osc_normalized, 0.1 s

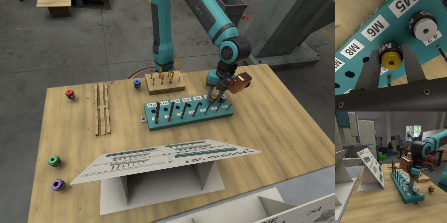R 452 12 63, 12 -10 -99, 64 77 0, 32. Camera 751 -438 627, -46 33 -83, 45 89 11

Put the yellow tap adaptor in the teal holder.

[0.000, 0.000, -0.016, 0.000, 0.000, 0.000, 0.61]
